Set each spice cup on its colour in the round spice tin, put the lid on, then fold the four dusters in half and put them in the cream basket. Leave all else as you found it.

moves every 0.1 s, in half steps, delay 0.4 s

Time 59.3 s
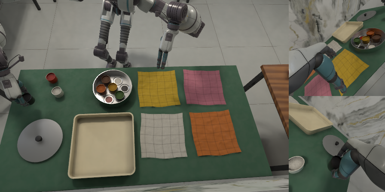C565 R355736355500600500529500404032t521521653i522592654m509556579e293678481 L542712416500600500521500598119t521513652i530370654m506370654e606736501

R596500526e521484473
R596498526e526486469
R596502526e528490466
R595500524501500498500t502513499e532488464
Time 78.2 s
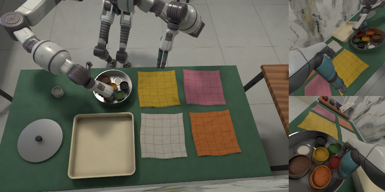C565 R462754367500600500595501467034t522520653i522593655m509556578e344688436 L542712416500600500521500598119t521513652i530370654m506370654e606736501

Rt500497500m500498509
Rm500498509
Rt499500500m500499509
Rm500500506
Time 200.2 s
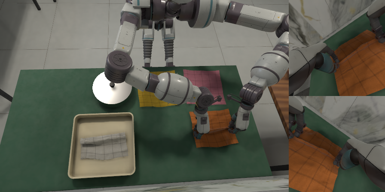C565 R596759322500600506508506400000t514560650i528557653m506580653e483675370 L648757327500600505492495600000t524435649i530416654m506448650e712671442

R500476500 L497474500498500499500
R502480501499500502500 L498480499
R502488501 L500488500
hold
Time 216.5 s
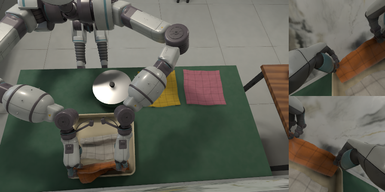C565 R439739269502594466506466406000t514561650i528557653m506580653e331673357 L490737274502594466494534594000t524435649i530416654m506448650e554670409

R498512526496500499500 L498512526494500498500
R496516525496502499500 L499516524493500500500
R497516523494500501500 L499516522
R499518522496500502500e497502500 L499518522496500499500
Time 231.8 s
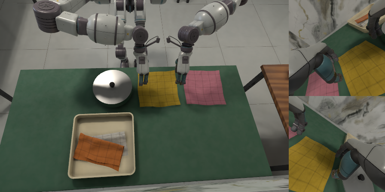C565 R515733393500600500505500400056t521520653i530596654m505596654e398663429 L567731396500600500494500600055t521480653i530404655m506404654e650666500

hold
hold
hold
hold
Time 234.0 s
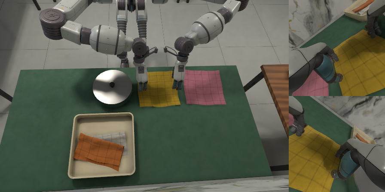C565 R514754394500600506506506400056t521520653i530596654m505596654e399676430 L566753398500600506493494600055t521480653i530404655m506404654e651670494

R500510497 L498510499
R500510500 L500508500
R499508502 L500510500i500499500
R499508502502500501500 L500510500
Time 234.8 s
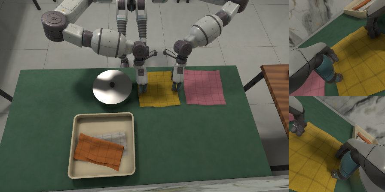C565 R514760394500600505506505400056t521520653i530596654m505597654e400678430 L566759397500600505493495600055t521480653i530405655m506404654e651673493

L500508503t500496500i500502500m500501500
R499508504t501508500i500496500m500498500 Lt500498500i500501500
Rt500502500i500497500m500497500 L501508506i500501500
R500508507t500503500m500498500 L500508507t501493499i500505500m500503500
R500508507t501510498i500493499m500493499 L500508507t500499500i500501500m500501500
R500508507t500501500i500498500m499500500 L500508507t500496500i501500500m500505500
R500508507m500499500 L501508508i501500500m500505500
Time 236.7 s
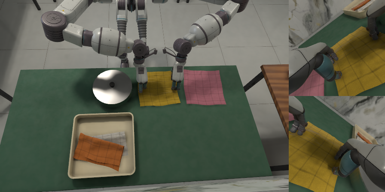C565 R514760396500600504506505400041t521532653i530582655m506603654e400678430 L565759400500600504493496600046t521469653i530399655m506406654e652673495

R500508507t500503500i500496500m500500501 L501508508t500497500i501500500m500500501
R500508507t500503500 Lt500494500
R500508507t500503500i500496500m500500501 L500508507t500500499i500503500m500501500
R500510507t500503500 L501510508t500492498i499508500m500505499
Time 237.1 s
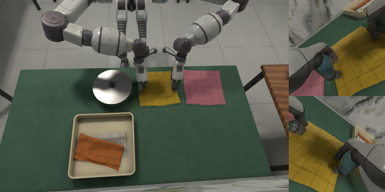C565 R514760397500600504506504400036t522536653i530578655m506607654e399678430 L565759401500600504493496600046t522466653i530396655m506404654e652673496

R500510507t500503500m500499500 L501510508t499502500i500503500m500501500
Rt500503500i500497500m500499500 L501508506504500501500i500505500m500501500
Rt499503500i500495500m500499500 Lt500503501i500501500m500497500
Rt499503500i500495500m500499500 Li500501500m500498500
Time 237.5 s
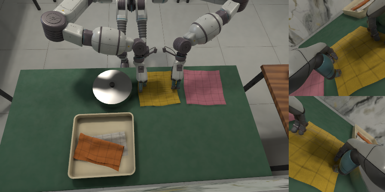C565 R514760398500600504506504400032t522540653i530574655m506611655e399678430 L565759402500600504493496600043t522462653i530395655m506402655e652673496

Rt500503500i500494500
Rt500504500i500494500m500499501 Li500501500
Ri500494500m500499501 Li500501500
Rt500503500i500495499
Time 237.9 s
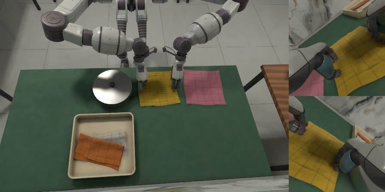C565 R514760399500600504506504400028t522543653i530570655m506613654e399679430 L565759403499600504494495600043t521463653i530395655m506404654e653673497

Rt500504500 Li500501500
hold
R499508502t500505499
Rt500507499 Lt500498499i500505500m500502500
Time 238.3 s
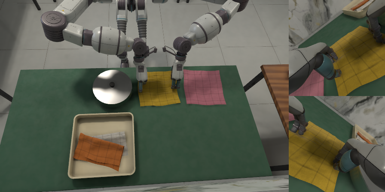C565 R514760399500600504506504400021t521547654i530564655m506613654e399679430 L565759403499600505493495600044t522462653i530394654m506403654e653673497

Rt501507498i499495498m500498500 Lt501489497i500511500m500505500
Rt502516495i499489496m500494501 Lt500502500i500504500m500502500
Rt500505499i500497499m500497500 Lt500503501i500501500m500504500
Rt501505500m500495501 Lt499505502m500504500
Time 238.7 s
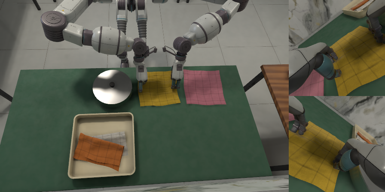C565 R514760399500600504506504400020t521548654i530563655m506614654e399679430 L565759403499600505493495600044t522462653i530394654m506403654e653673497

Rt501507497i499493497m500497500 Lt500502501
Rt503519492i499486494m500493500 Lt500500501m500504500
Rt501505498i500497499m500500501 Lt500498500m500504500
Rt503512496i499493497m500496500 Lm500504500
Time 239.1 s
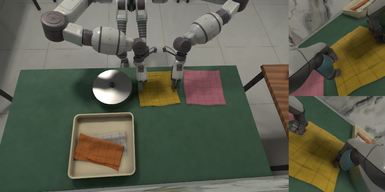C565 R514760399500600504506504400017t520550654i530563655m506613654e399679430 L565759403499600505493495600040t522461653i530395654m506407654e653673497

Rt504523491i498487494m500493500 Lt500497499m500504500
Rt506532486i498480491m500489500 Lt500497500m500504500
Rt506531487 Lt500498500m500504500
Lm500504500
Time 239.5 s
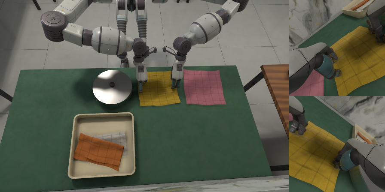C565 R514760399500600504506504400017t519550654i531561654m506613654e399679430 L565759403499600505493495600038t522461653i530395654m506412654e653673497

Rt508529488m500492500 Lt500498500m500504500
Rt507493503i500504501m499500500 Lm500504500
Rt507493503i500503501m500499500 Lt500498500m500504500
Rt508503499i500496498m500495500 Lt500498500m500504500
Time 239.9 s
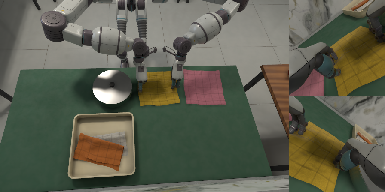C565 R514760399500600504506504400008t515556651i530559654m506609654e399679430 L565759403499600505493495600033t522459653i530395654m506417654e653673497

Rt509516494i499488495m500491500 Lt499498500m500504500
Rt510521491i499485493m500489500 Lt499498500m500504500
Rt510520491 Lt500498500m500504500
Ri501485493m500491500 Lt500497500m500505500
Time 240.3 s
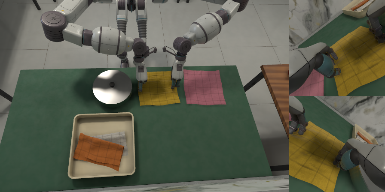C565 R514760399500600505506505400004t514559650i529557653m506609654e399679430 L565759403499600505493495600028t522457653i530394654m506422654e653673497

Rt508493504i501505502m500502501 Lm500505500
Rt508497502i500501500m500498500 Lt500497500m500505500
Rt509508497i500493497m500495500 Lt500497500m500505500
Rt510520491i499486493m500490499 Lm500505500
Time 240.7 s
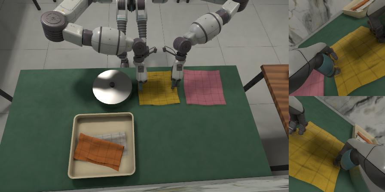C565 R514760399500600505506505400000t514562649i529555652m506603654e399679430 L565759403499600505493495600024t521454653i530395654m506426654e653673497

Rt510520491i499486493 Lt500497500m500506500
L500508503t500497500m500506499
Lt500497500m500506499
Rm500495500 Lt500496500
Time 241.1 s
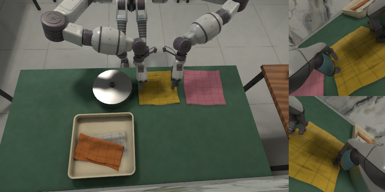C565 R514760399500600505506505400000t515561649i530555652m506603654e399679430 L565759403499600505494495600018t522451653i530395654m506431655e653673497

Lt500494498i500506500m500502499
Lt501483493i500513500m501505497
Lt499498500i500504501m500502500
Lt499499499i500505500m500502499
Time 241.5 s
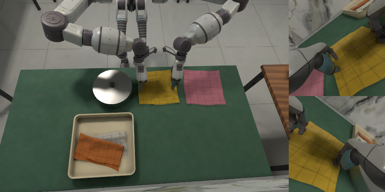C565 R514761399500600505506505400000t515564648i529554652m506597653e399679430 L565759403499600505493495600012t522448653i530394654m506438655e653673497

Lt500491496i500511499m500505497
Rt510518493 Lt502479490i500519498m501508495
Lt502479490i500519498m501509496
Lt497514505i500498500m500497502
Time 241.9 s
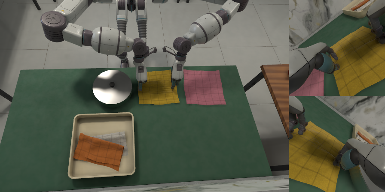C565 R514761399500600505506505400000t515564648i529554652m506595653e399679430 L565759403499600504493495600003t523441652i530397655m506439654e653673497

Rt510518492 Lt496519509i500496501
Lt498511504i500505500m500497501
Lt500489494i500513498m500504498
Lt501480490i500518497m501507497
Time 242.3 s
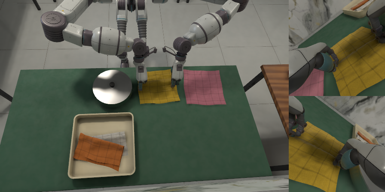C565 R514761399500600505506505400000t514564649i529555652m506595653e399679430 L565759403499600505493495600000t525425644i530409653m506446651e653673497

Lt501483492
Lt500489495
Lt500490495i499511498
Lt497516507i500495502m499494503
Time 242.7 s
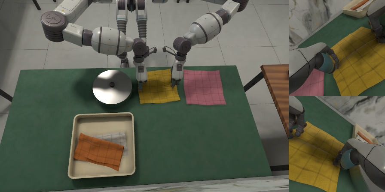C565 R514761399500600505506505400000t514564649i529555652m506594653e399679430 L565759403499600505493495600000t524433648i530414653m506444652e653673497

Lt497511504i500501500m499497501
Lt499499499i500508498m499501499
Lt501484491i500516496m500505497
Lt501483491
Lt501486493
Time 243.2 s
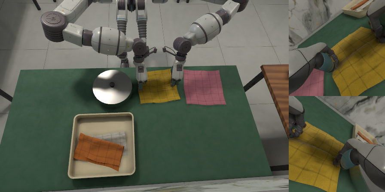C565 R514761399500600505506505400000t514564649i529555652m506594653e399679430 L565759403499600505493495600000t524431648i530416654m507445652e653673497

hold
hold
R500502503 L500502503
hold
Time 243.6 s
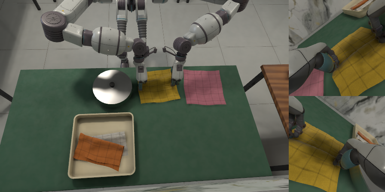C565 R514761399500600505506505400000t514564649i529555652m506594653e399679430 L565759403499600505493495600000t524432648i530419653m506447651e653673497

hold
R500500500500500500500 L500500500500500500500
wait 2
Rm500498500
hold
Rt510518492
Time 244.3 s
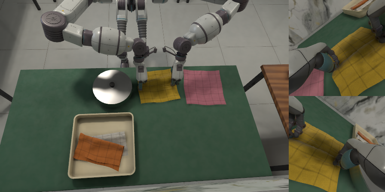C565 R514761399500600505506505400000t514564649i529555652m506592653e399679430 L565759403499600506493494600000t524432648i530419653m506447651e653673497

R500498500 L500498500
R500496500 L500492500
R500492500 L500484500
R500486500t510519492 L500476500t501487493
R500484500t507490504i500505502m499500501 L500470500
R500482500t507491504m499497501 L500468500
R500484500m500497501 L500472500t500492496i499512497m500499500
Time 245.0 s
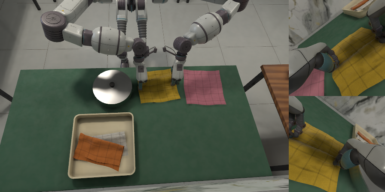C565 R514760399500600506506506400000t514564649i529555652m506591653e399679430 L565758403499600506493494600000t524432648i530419653m506447651e653673497

R500488500m500496500 L500478500t499505501i499512499m500493502
R500494500m500495500 L500486500t498521505i499509501m499486503
Lt498523505i500506501m499480505
Rt507492503i500507502m500496501 Lt498519503m499484503
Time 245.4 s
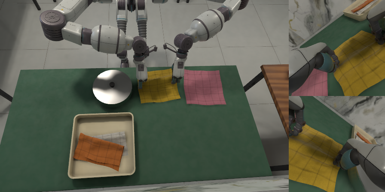C565 R514756399500600505506505400000t514560650i529557653m505590654e398677430 L565752403499600505493495600000t524432648i530419653m506447651e653671498

Rm500496501
Rt507492502i501508502m500495500
Rt506492502i502508502m500494499
Ri502508503m500494500 Lt500502501i500499500m500499501
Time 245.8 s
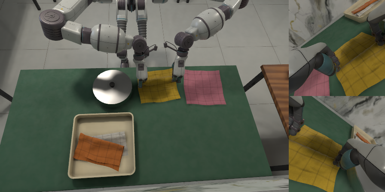C565 R513755399500600505506505400000t514560650i529557653m506584654e398676430 L565749403499600506493494600002t522451653i530426655m506431654e653669499

Rt505491503m500495500 Lt500505501i500496500m500495501
Ri502507503m500495500 Lt500501500i500499500m500499500
Rm500494500 L499502502t500504500i500497500m500496500
Rm500495500 L498502503500498500500t500500499i500501500m500500499
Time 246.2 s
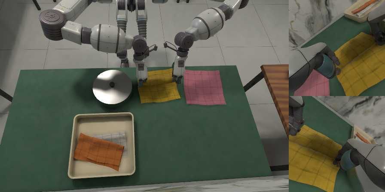C565 R513755399500600505506505400000t515559650i530557652m506578654e398676430 L565749403499600506493494600010t522457653i530426655m505427654e653669499

Rm500495500 L498502503t500504500i500497500m500497500
Ri499500500m500494500 L498502503t500501500i500499500m501500500
Rt502503499i499496498m500498499 L498504503t500504500i500496500m500496500
Rt503514494i498489495m501496497 L498504503498498499500t500501500i500499500m500499500
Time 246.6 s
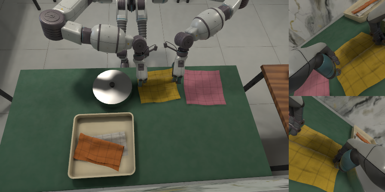C565 R514755399500600505506505400000t519551652i532565655m506572655e398676430 L565750404499600506493494600017t521461653i530424655m505423655e653669499

Rt504524490i498483492m501494496 Lt500504500i500496500m500496500
Rt504521491i498485494 L496502502500498500500t500501500i500499500m500499500
Rt503512496i498491497m500497499 L496504502t500504500i500496500m500496500
Rt502503499i498497499m499500500 L498504503t500501500i500499500m500499500
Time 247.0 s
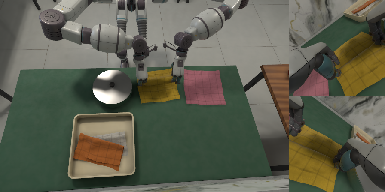C565 R514755399500600505506505400000t519552652i532564655m506566654e398676430 L565750404499600505492495600022t521463653i530421655m506421654e653669498

Rt501496501i498501500m499502501 L498504503t500504500i500496500m500496500
Ri499501500 L498506503500498500500t500506500i500494500m500494500
Rt501498500 L499510502t500510500i500490500m500491500
L500514500t500509500i500491500m500491500
